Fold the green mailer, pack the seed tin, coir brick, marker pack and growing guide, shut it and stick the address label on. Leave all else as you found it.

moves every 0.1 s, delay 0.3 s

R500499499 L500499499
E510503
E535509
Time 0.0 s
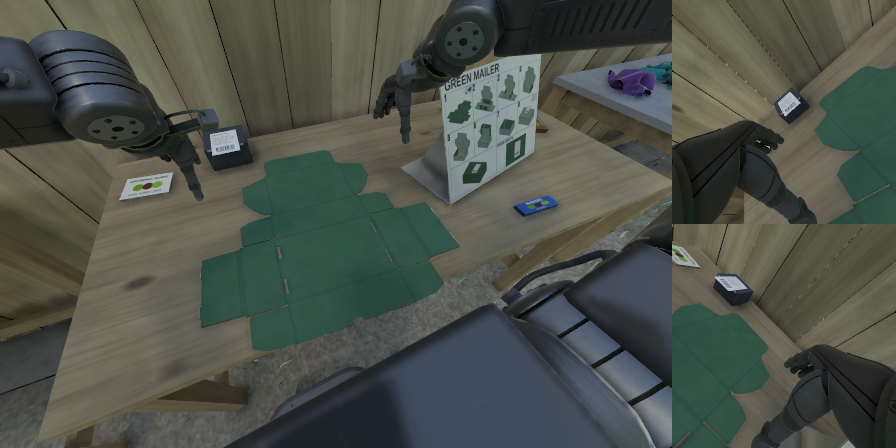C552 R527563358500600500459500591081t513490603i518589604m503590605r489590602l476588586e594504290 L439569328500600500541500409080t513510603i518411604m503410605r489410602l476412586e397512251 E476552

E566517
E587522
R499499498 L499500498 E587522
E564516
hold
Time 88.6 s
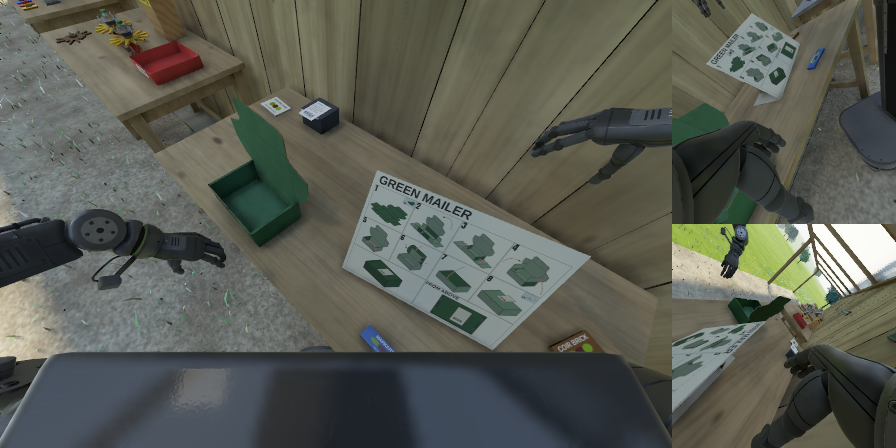C558 R599573323498598520417487554081t513490603i518588604m503589605r489590603l477585587e629552233 L422630300492600498404492474074t513504604i518417606m503417605r489417602l477418589e370550240 E500558

R535572509500503494500
R531576508501503494500
R529577507501503494500
R528577507501503494500
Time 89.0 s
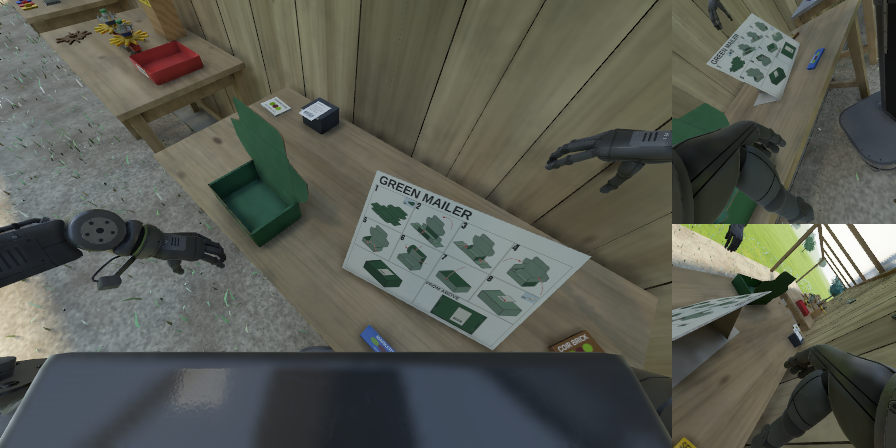C558 R617588328505598520418492557081t513490603i518588604m503589605r489590603l477585587e629552235 L422630300492600498404492474074t513504604i518417606m503417605r489417602l477418589e370550240 E500558

R528577506501503494500
R524578505501502495500
R520580504500502495500
R513581502
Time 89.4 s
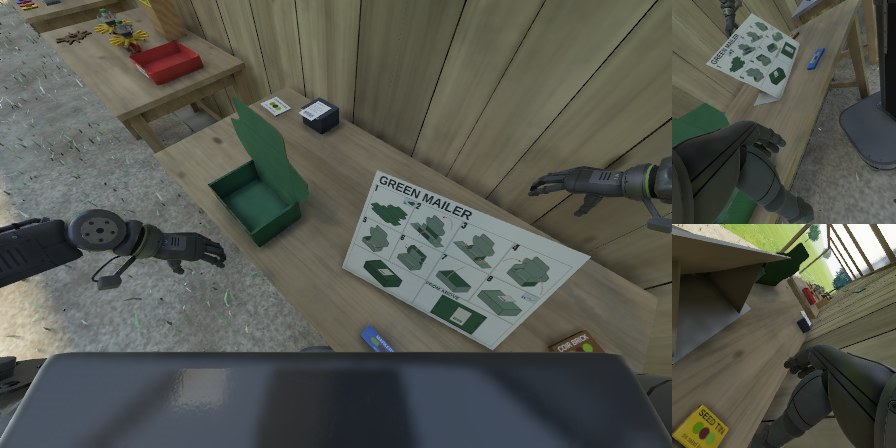C558 R626612331511597520419496559081t513490603i518588604m503589605r489590603l477585587e629552239 L422630300492600498404492474074t513504604i518417606m503417605r489417602l477418589e370550240 E500558

R507578500
R503558499e491527526
R501533498
hold
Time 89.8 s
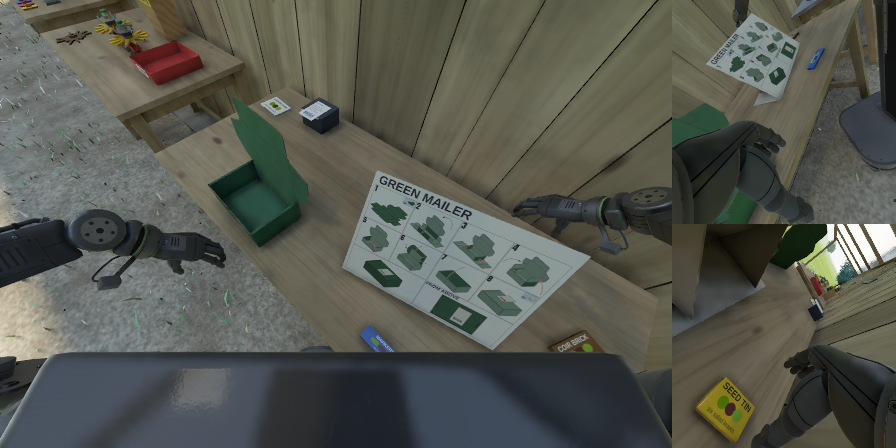C558 R632638333515597520420499560081t513490603i518588604m503589605r489590603l477586587e627555251 L422630300492600498404491474074t513504604i518417606m503417605r489417602l477418589e370550240 E500558

hold
hold
hold
hold
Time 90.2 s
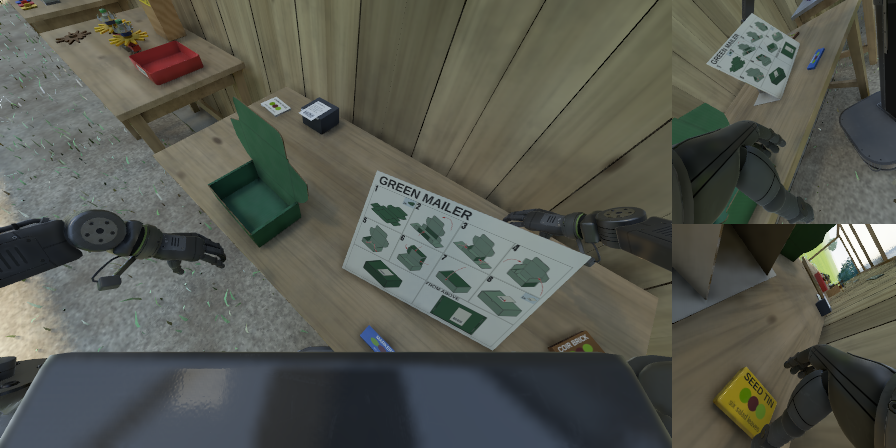C558 R633649333515597520421500561081t513490603i518588604m503589605r489590603l477586587e625562257 L422630299492600498404491474074t513504604i518417606m503417605r489417602l477418589e370550240 E500558

hold
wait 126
R502514497501500501500t500509501i500493501m500496500r500496500l500496502
R504528495502500502500t500515501i500487501m500490500r500490500l500492504
R504537494t499516501i500486501m500488500r500489500l500490505
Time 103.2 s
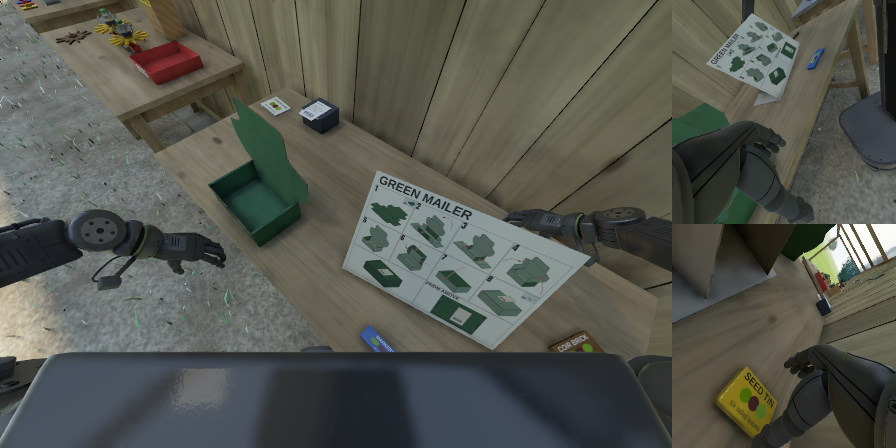C558 R633649333516597520421500561081t513490603i518588604m503589605r489590603l476587587e625562257 L422630300492600498404491474074t513504604i518417606m503417605r489417602l477418589e370550240 E500558

R503534496t499514500i500489500m500488500r500489499l500488503
R501523497t500512500i500489500m500488500r500489500l500489501
Rt500502500i500490500m500488500r500489500l500494500
Rt501504500i500499500m500501500r500494500l500500499
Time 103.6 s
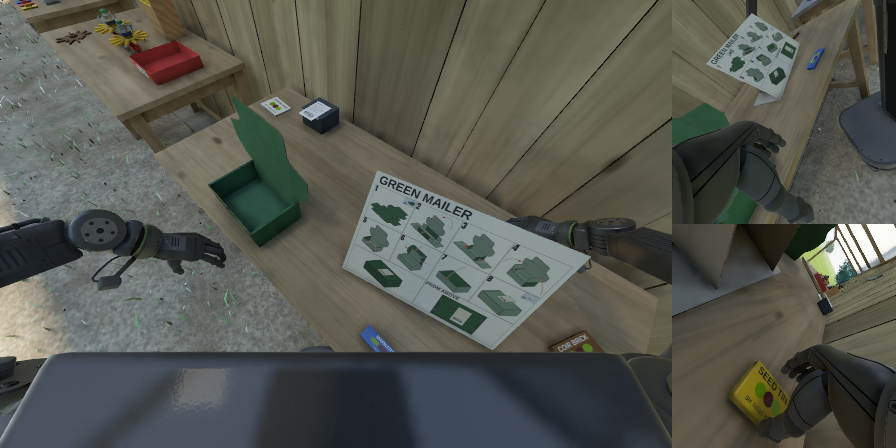C558 R634658332514597521420498561060t513505604i517575606m503578605r489580603l477577591e624567259 L422630300492600498404492474074t513504604i518417606m503417605r489417602l477418589e370550240 E500558

Rt502510500i500499500r500498500l500502500
Rt502517499i500498500m501502500
R500501499t502517499i500496500m500498500
Rt502515499i500494500r501499500
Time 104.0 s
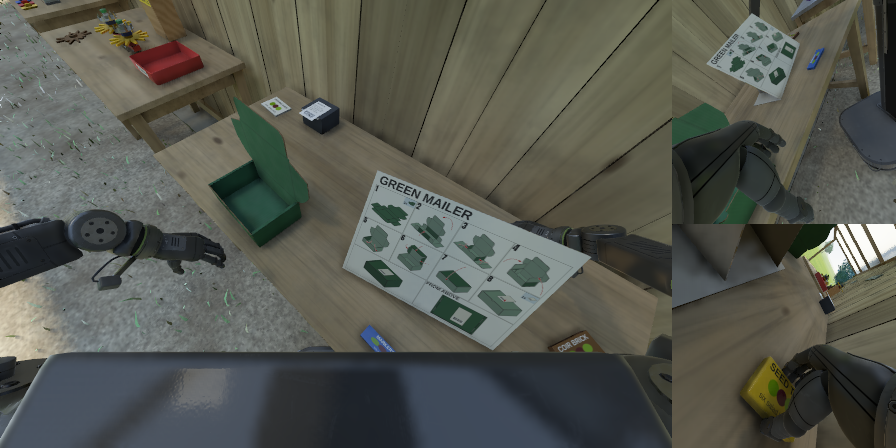C558 R634661332514597522421498561054t512506604i517571606m503572606r489570602l477570591e622572260 L422630300492600498404492474074t513504604i518417606m503417605r489417602l477418589e370550240 E500558

Rt502513499
hold
hold
Rr500498500
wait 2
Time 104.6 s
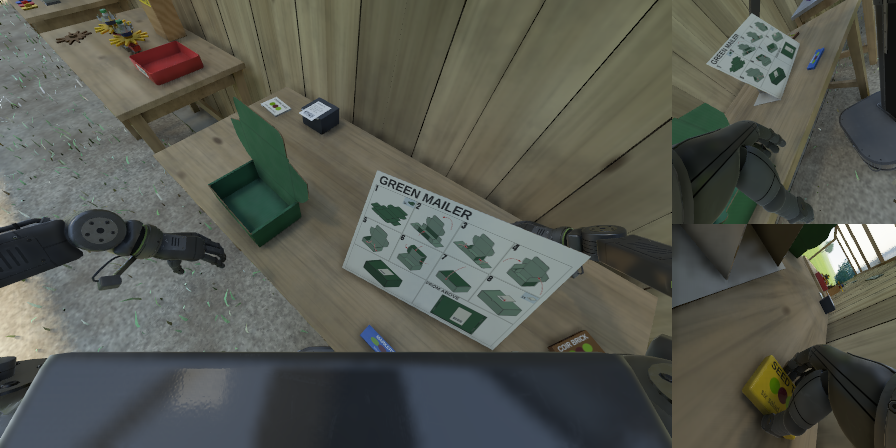C558 R634662331514597522421498561052t512509604i517573606m503574606r489572602l477571592e622572260 L422630300492600498404492474074t513504604i518417606m503417605r489417602l477418589e370550240 E500558

R499485499
R499467499e510481481
R500443500e515469473
R499426499
R497416498
R493414497500499501500
R485416495500499503500t499513499i500492500
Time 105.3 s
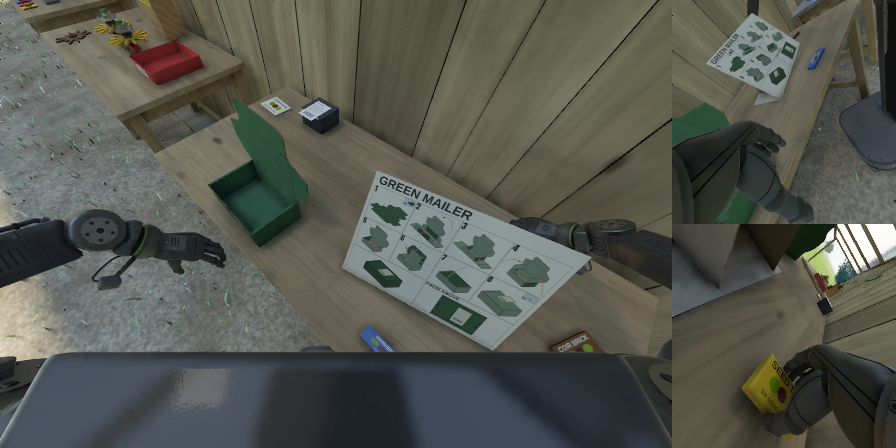C558 R634656331514597522421498561052t513509604i517573606m503574606r489571602l477571592e624567255 L422630299492600498404491474074t513504604i518417606m503417605r489417602l477418589e370550240 E500558

R479417494500498504500
R474418492500498505500
R471419491499497505500
R469419490499497506500
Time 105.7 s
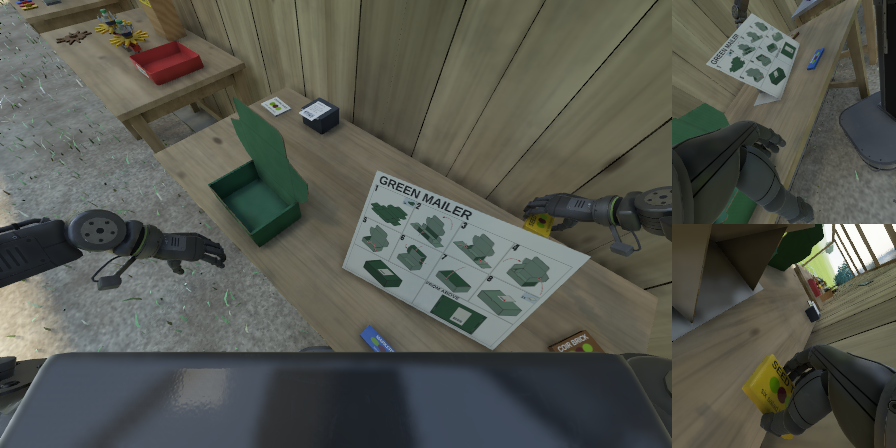C558 R632627331514597522420498560052t513509605i517573606m503574606r489571602l477571592e628555245 L422630300492600498404491474074t513504604i518417606m503417605r489417602l477418589e370550240 E500558

R469420490499497506500
R467421490499497506500
R463425489499497506500
R451439486499497506500
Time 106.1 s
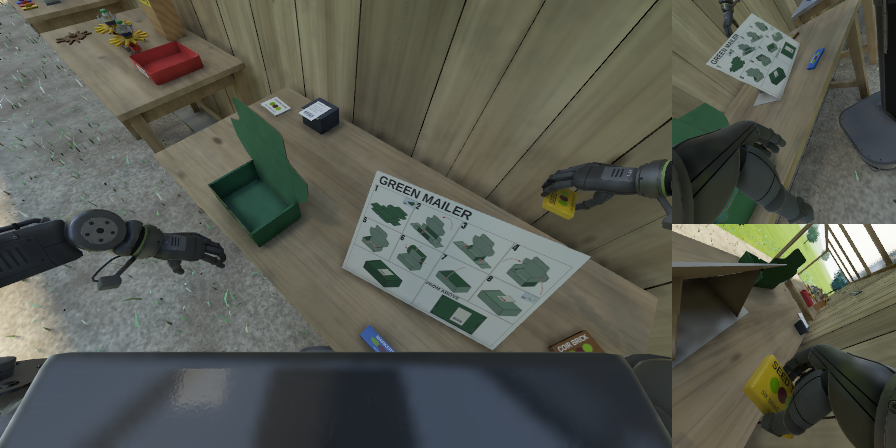C558 R625605329509597522419494559052t512509605i518573606m503574606r489571602l477571592e629548236 L422630300492600498404491474074t513504604i518417606m503417605r489417602l477418589e370550240 E500558

R439457483499497507500
R427476480499496508500e500500492
R421489478499496508500
R418496477499496508500
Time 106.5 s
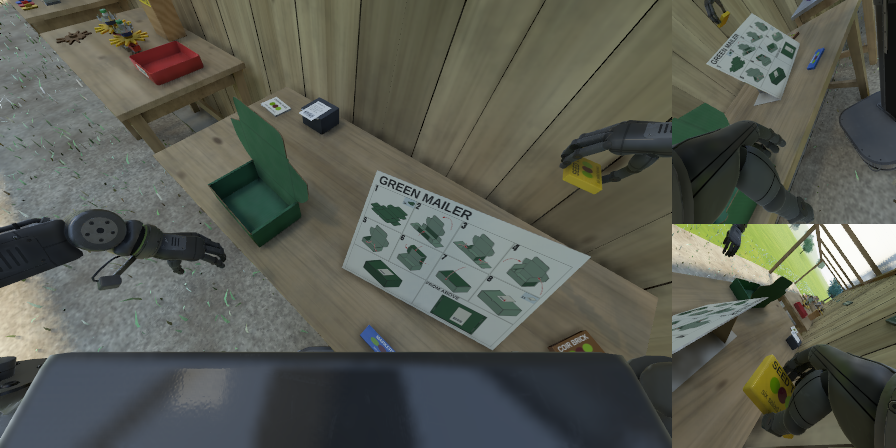C558 R612578326502598521418490556052t512509605i518573606m503574606r489571602l477571592e629545232 L422630300492600498404491474074t513504604i518417606m503417605r489417602l477418589e370550240 E500558

R419499477498496509500
R432499480497494514500
R448500485496493518500
R470500491497494516500
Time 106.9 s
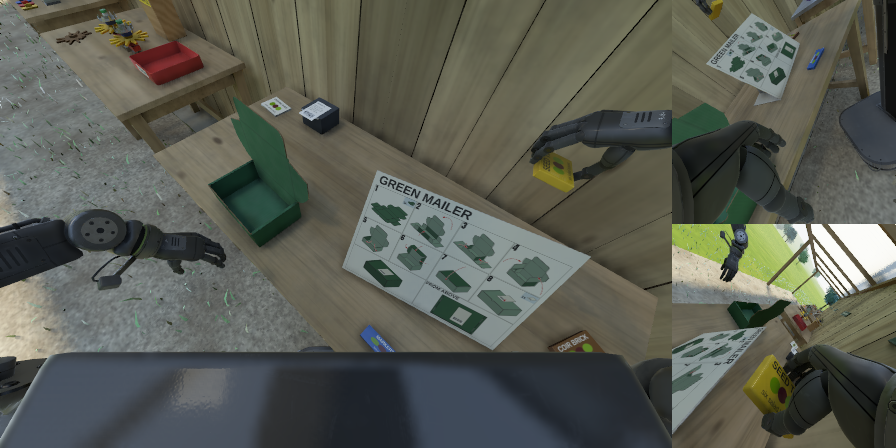C558 R588572320495598520417485553052t512509605i518573606m503574606r489571602l477571592e629545230 L422630300492600498404491474074t513504604i518417606m503417605r489417602l477418589e370550240 E500558

R485500495
hold
hold
hold
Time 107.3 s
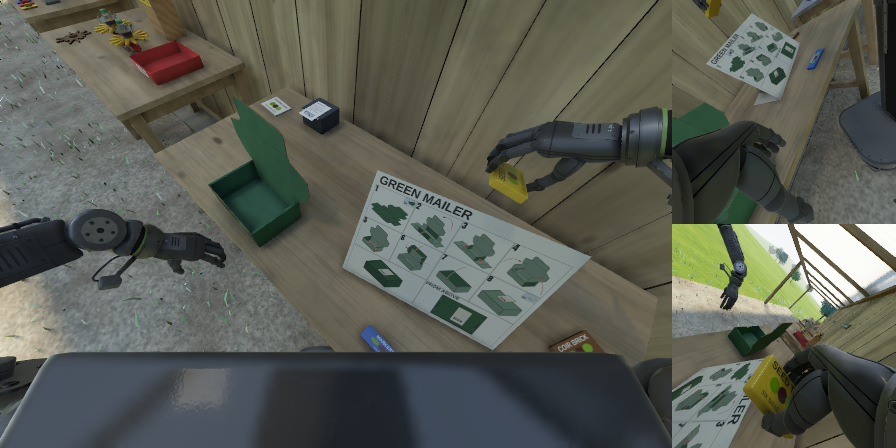C558 R569572314479596516417474549052t512509605i518573606m503574606r489571602l477571592e629545231 L422630300492600498404492474074t513504604i518417606m503417605r489417602l477418589e370550240 E500558

hold
B499503498
B498511491
B496523482
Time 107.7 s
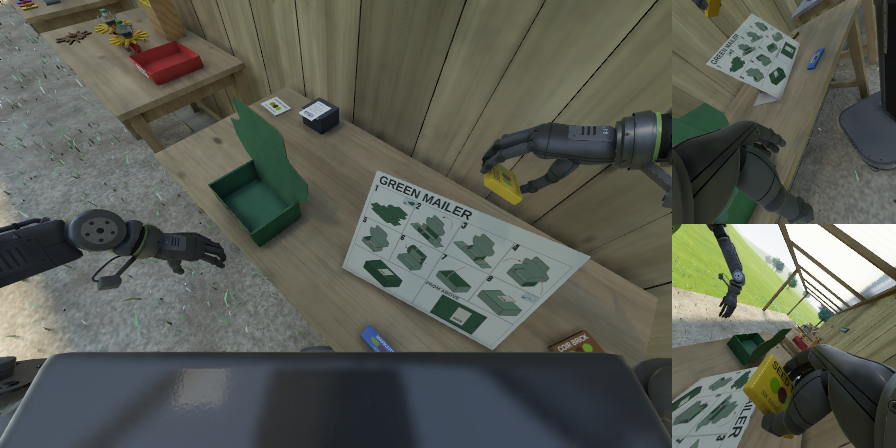C558 R567572314475596515417471548052t512509605i518573606m503574606r489571602l477571592e629545231 L422630300492600498404492474074t513504604i518417606m503417605r489417602l477418589e370550240 E500558

B494535472
B492546463
B490555456
B489561451
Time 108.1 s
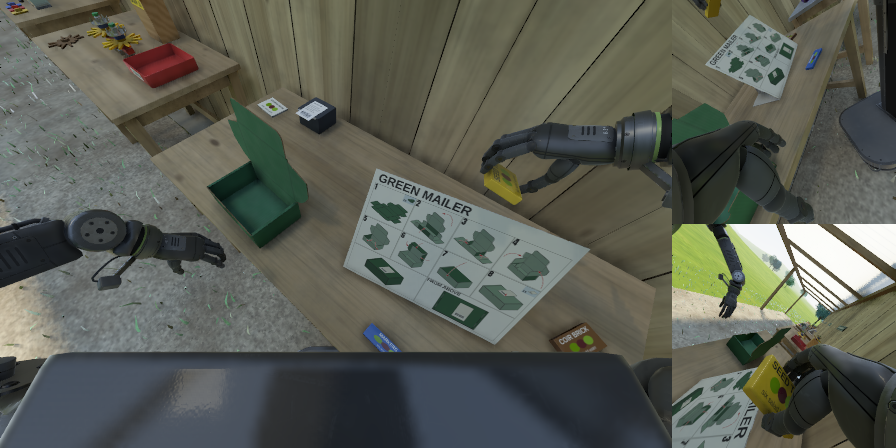C558 R567572314474595515417470548052t512509605i518573606m503574606r489571602l477571592e628545232 L421629299491600498404491474074t513504604i518417606m503417605r489417602l477418589e369550239 E500558

B489564449
B490566448
B490565449
B491560451
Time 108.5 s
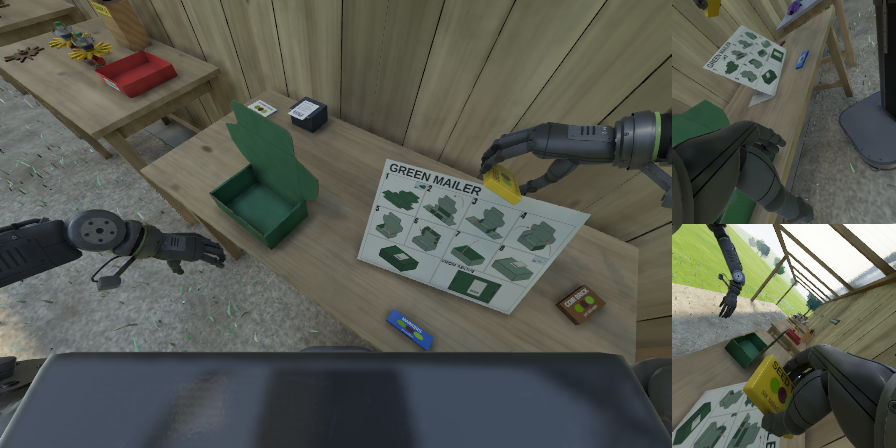C558 R567572314475596515417471548052t512509605i518573606m503574606r489571602l477571592e632546235 L422630300492600498404492474074t513504604i518417606m503417605r489417602l477418589e373550239 E500558

B491553456
B492545464
Rt502512499m501497499 B493535473
B496523482
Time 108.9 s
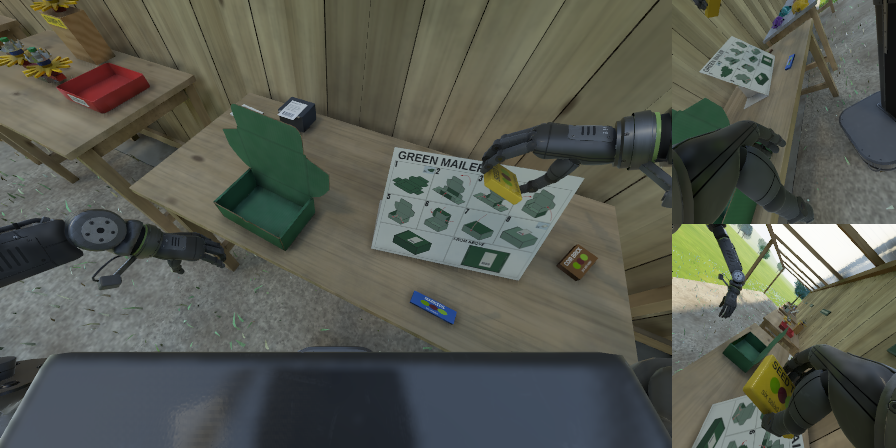C558 R568571314475596515417471548052t512509605i518573606m503574606r489571602l477571592e632546234 L422630300492600498404492474074t513504604i518417606m503417605r489417602l477418589e374550239 E500558

B498510491
hold
hold
hold
